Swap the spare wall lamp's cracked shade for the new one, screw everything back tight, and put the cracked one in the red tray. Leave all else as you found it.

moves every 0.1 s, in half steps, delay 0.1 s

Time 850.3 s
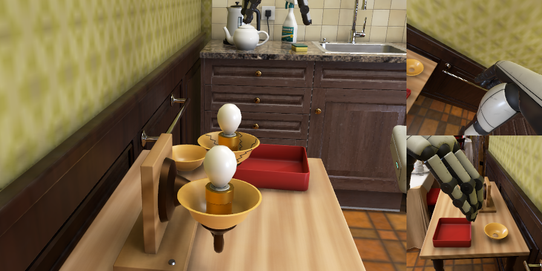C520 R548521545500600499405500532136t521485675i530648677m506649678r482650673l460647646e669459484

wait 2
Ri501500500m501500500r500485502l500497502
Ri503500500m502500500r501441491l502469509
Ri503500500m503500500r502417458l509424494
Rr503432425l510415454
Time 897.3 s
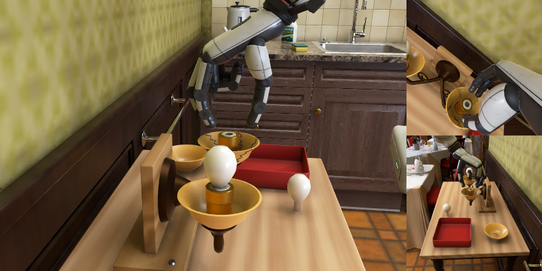C520 R512561433502600501400502505054t521529677i534604678m509604679r486557594l470555585e632461482

R504538501
R502520501
R502508501497500501500
hold
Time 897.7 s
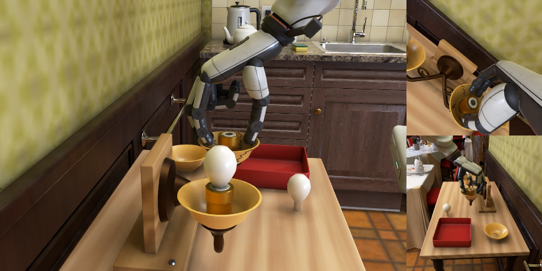C520 R511568433500600500400500505053t521529677i534604678m509604678r486557594l470555585e629462481

hold
Rt500504500i500496500m500496500
Rt500506500i500494500m500494500
Ri500494500m500494500
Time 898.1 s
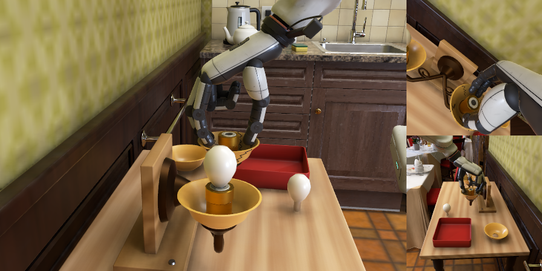C520 R512568433500600499400500505049t521531677i534602678m509602678r486557594l470555585e629462481

R502500501500498500500t500505500i500494500m500494500
Rt500504500i500494500m500494500
Rt500505500i500494500m500494500
Rt500500499i500494500m500494500
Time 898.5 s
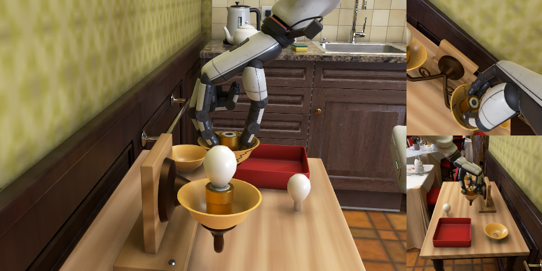C520 R512568433500600500400500504035t521537677i534593678m509593679r486557594l470555585e629462481

Rt500499500i500493500m500499500
R501498503500498500500t501510498i499496499m500496498r500500499l500500499
R503498503500496500500t502519496i498493497m500492496r500500496l500500496
R504498501500484500500t502526493i498490496m500489495r500500496l501500496
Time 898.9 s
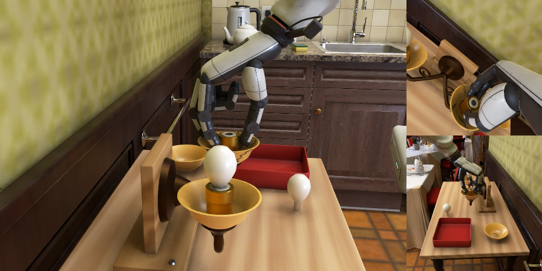C520 R511568433500600500400500503032t521537677i534591679m509591678r486557593l470555584e629462481

R504498501500472500500t501520495i499491497m500491496r500500496l501501496
R504498501500464500500t501521495i499490497r500500496l501501496
R504498501500462500500t501522494i498489497m499489496r500500496
R501498503500462500500r500501496l500501497
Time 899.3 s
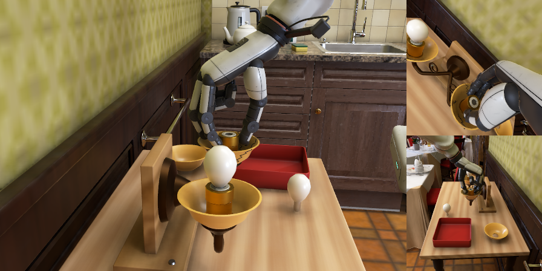C520 R512568433500600500402500482030t522539676i534591678m509592678r486557587l470557578e630461483

R501498503498464499500r500501496l500501497
R501498503498466499500r499501496l500501497
R501498503498466499500
R502498501498464499500r499501497l500501498
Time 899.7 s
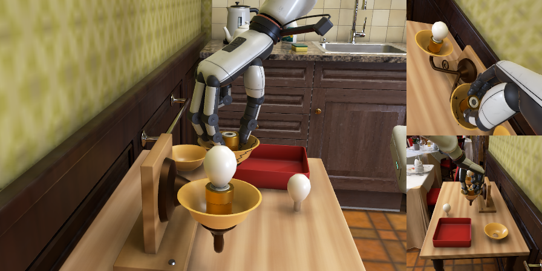C520 R512568433500600501412501453030t522539676i534591678m508591678r486558582l469558574e628462485

R502498501498462499500
R503498503498458499500t500522494r500502498l500501498
R503498503498452499500
R502498501498446499500
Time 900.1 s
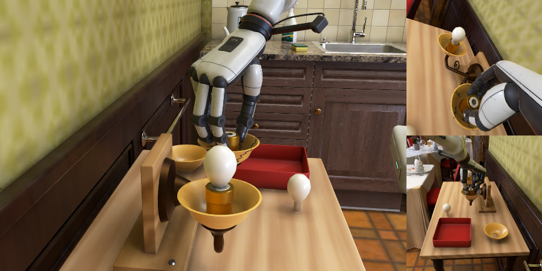C520 R512568433500600501427500431030t522540676i534591678m508591678r486559580l469559573e625463485

R502498501498440499500t499521494r500502499
R501498503499432497500
R501498503501422498500
R501498503501416498500
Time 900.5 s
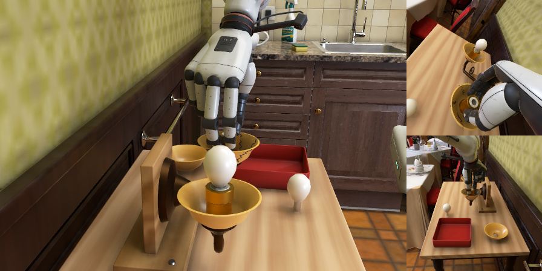C520 R512568433499600501468500405030t522540676i534591678m508591678r486561579l469559572e615466486

R501498503499412497500
R501498503500414496500
R501496503501416496500
R502496501501426496500
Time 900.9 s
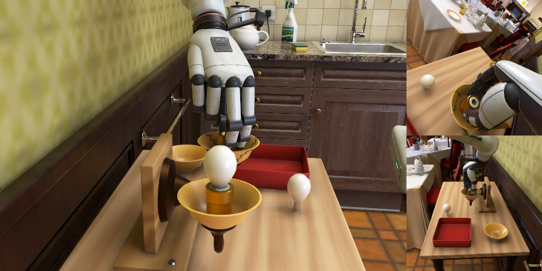C520 R512568433498600499532500405030t522540676i534591678m508591678r486561579l469559572e598477483

R502496501501442496500
R502496501503464497500
hold
hold
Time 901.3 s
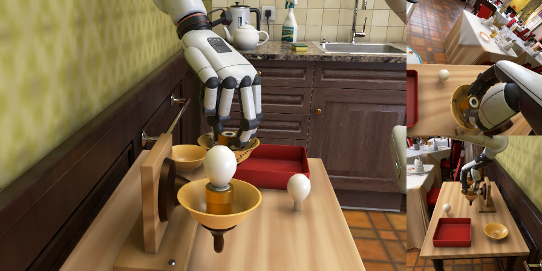C520 R512568433499600499564500423030t522539676i534591678m508591678r486561579l469559572e588489479

Rt498518495i499490497m500491497
Rt499508498i499496499m500496499
Rt500499500i500501500m500501500
R502496501500504500500
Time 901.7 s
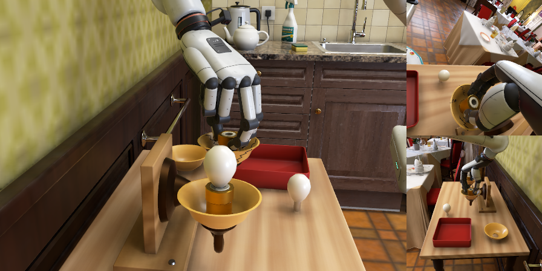C520 R512568433500600500564500423032t522538677i534592678m508592678r486561579l469559572e587489479

R502498501500524500500t500499500i500502500m500502500
R504498501500546500500t500499500i500502500m500502500
R503496503499566502500t500496500i500505500m500505500r500500501l500500501
R504496501499580502500t500496500i500505500r500499502l500499502
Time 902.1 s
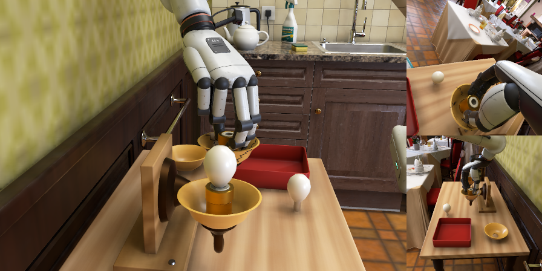C520 R512568433501600501544500410036t522536677i534594678m508594678r486561579l469559572e590485480

R506496502499588504500t500498500r500497509l501497508
R506496502499592504500t500501500m501501500r500498506l501498505
R504496501499588504500t500501500r500496506l501498507
R504496500499582504500i500499500r500497505l501499506
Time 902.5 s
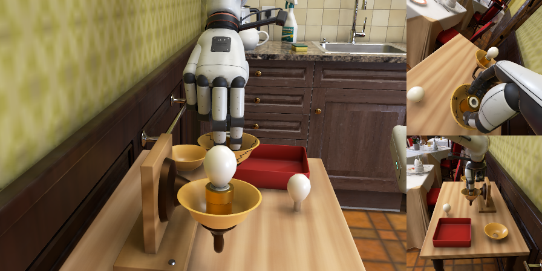C520 R512568433502600501479501402043t522534677i534599678m509598678r486558586l469557578e607471485

R504498500498574506500
R504496501498568506500r500500503
R504498501500558504500r500501502
R504498500501550503500
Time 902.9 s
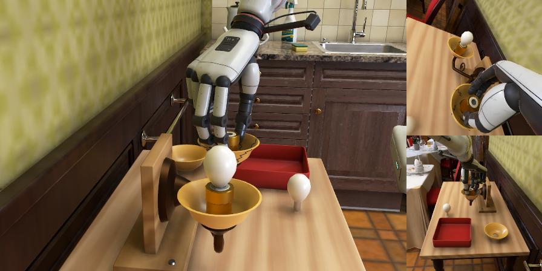C520 R512568433501600499432500427042t522534677i534598678m509598678r486556592l470555584e621464486

R504496500501544503500r500501502
R504496501501540503500
R502498501501538503500
R503500499502536501500
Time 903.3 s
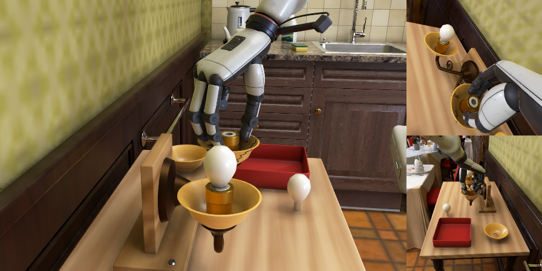C520 R512568433500600499412500452042t522534677i534598678m509598678r486557594l470556584e628462485

R503498499502534501500
R502496501502536501500
R502498501502538501500
R502498501501542503500
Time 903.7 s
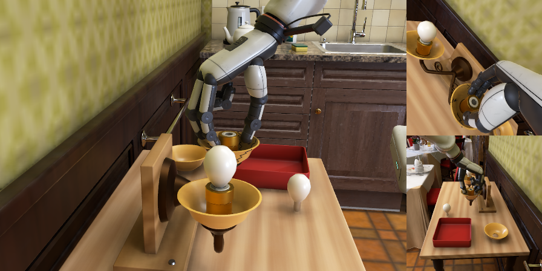C520 R512568433501600499402501478042t522534677i534598678m509598678r486557594l470556584e630461484

R502498501501548503500
R502498501502554501500
R502498501502564501500
R500498500502578501500
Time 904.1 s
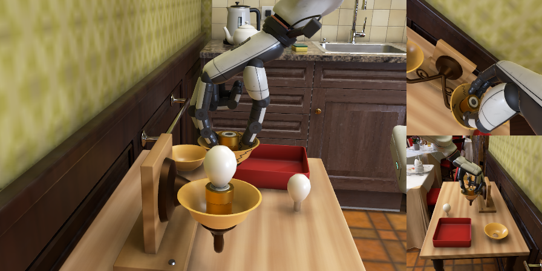C520 R512568433500600499401501516042t522534677i534598678m509598678r486557594l470556584e629462481

R499498502502588501500
R499498502502592501500
R502498501503590499500
R502500501501590498500
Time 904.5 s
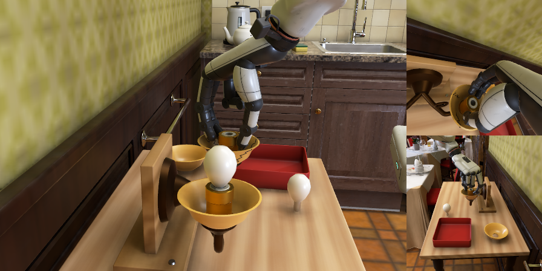C520 R512567433499600499431500573042t522534677i534598678m509598678r486557594l470556584e621467471

R502502501501590498500
R502502501501590498500
R502500501501586498500
R502500501501584498500
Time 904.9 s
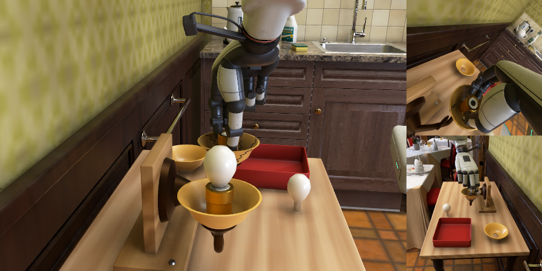C520 R512567433499600499492500600042t522534677i534598678m509598678r486557594l470556584e606479460

R504502501499576497500
R504504501499560497500
R503502503499542497500
R502500501501524498500
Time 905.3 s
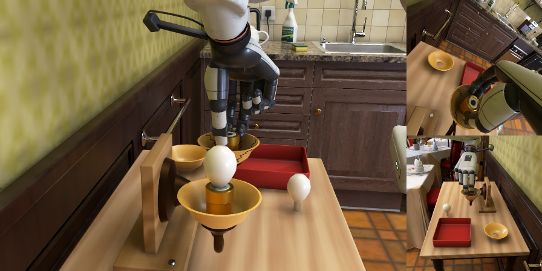C520 R512567433499600500542500591042t522534677i534598678m509598678r486557594l470556584e592494456

hold
R504500501
hold
hold
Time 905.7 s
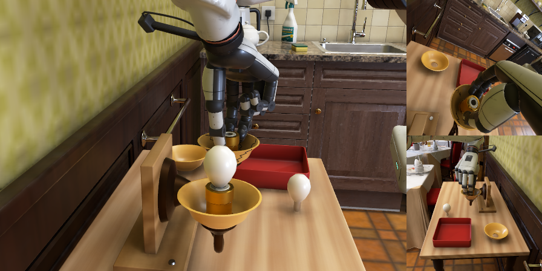C520 R512568433500600500547500588042t522534677i534598678m509598678r486557594l470556584e589498455

hold
hold
R504498501
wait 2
R504498501t500501500i500497500m500498500
Rt500505500i500493500m500494500
R504498501500498500500
Rt500505500i499493500m500494500
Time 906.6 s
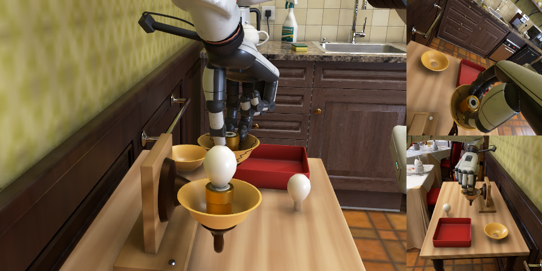C520 R512568433500600500547500588038t522536677i534595679m509596678r486557594l470556584e589498455

Rt500499500i499498500m500498500
R504498501500496500500t500508498i499494498m500496498r499500499l500500499
R504498501500480500500t501518496i499491497m499492497r500500496l501500496
R502498501499462502500t501525493i498488496m499490495
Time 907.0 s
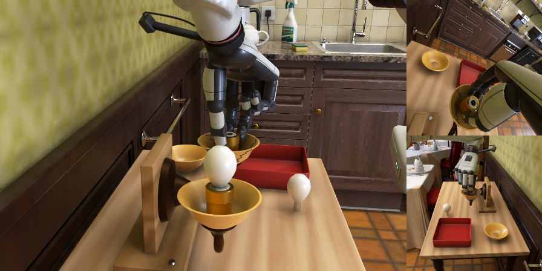C520 R512568433500600500546499589033t522537677i534591679m509592678r486557594l470556584e590498455

R502496501499442502500m499490496r500500496l501501496
R504496501500426500500i498488496m500490496r500500496l501501496
R504496500500418500500r500500496
R504496500499414502500r500501496l500501497
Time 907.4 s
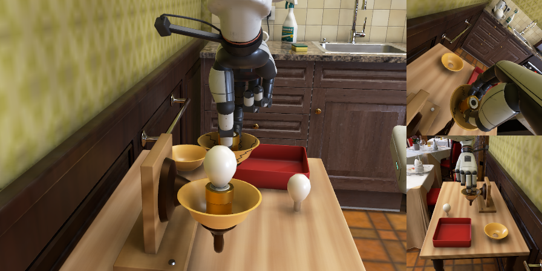C520 R512568433500600500507500600031t522538676i533591678m509591678r486557588l470556579e599486457

R504496500499410502500i498487497r499501496l500501497
R504496500501408503500
R504496500501410503500r499501497l500501497
R506498500499410502500
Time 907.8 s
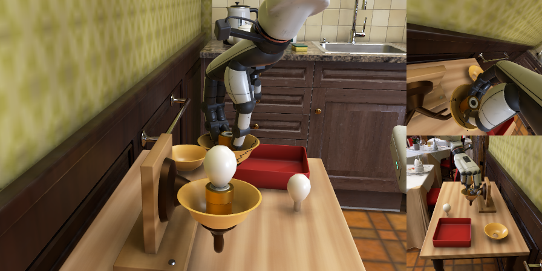C520 R512568433500600500444500583031t522539676i534591678m509591678r486557583l470558575e615471466

R506498502500408500500r500502498l500501498
R506498502500408500500
R506500502497422501500
R506500502497434501500t501522494m499489496r499502499
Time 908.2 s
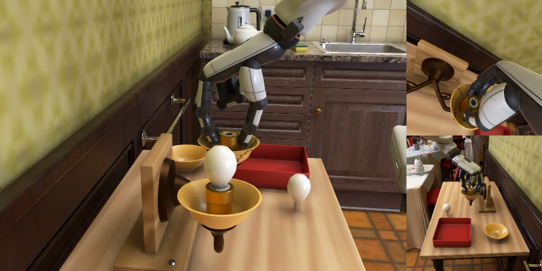C520 R512568433501600501404500528031t522539676i534591679m509592678r486559581l469559573e627463478

R506500502498444499500
R506500502498452499500
R506500502498458499500
R505500504498462499500
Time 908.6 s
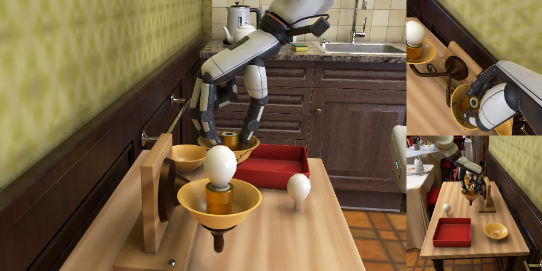C520 R512568432500600500401500485031t521540676i534591679m508592678r485560580l469559572e630461483

R503500503498464499500
R503500503500464500500
R503500503500464500500
R504500501498462499500
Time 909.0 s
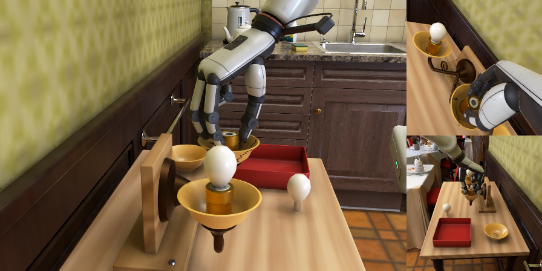C520 R512567433500600500409500458031t521539676i534591679m508592678r485560580l469559572e629461485

R503500503499460497500
R503500503499456497500
R504500501498450499500
R503500503498446499500
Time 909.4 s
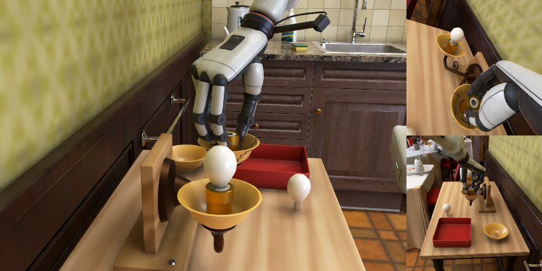C520 R512567433500600501426500433030t521539676i534591679m508592678r485560580l469559572e625462486

R503500503499438497500
R501500503501430498500
R501498503501422498500
R501498503499414497500
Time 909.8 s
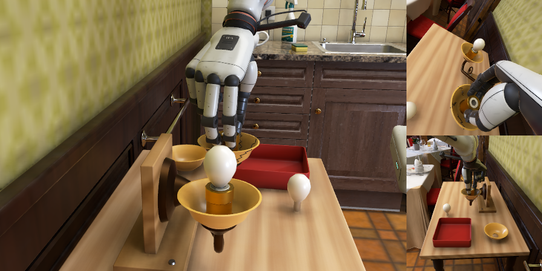C520 R512567433499600500464500407031t521539676i534591679m508592678r485560580l469559572e615466486

R501498503500412496500
R501498503501412496500
R501498503501414496500
R501498503501428496500
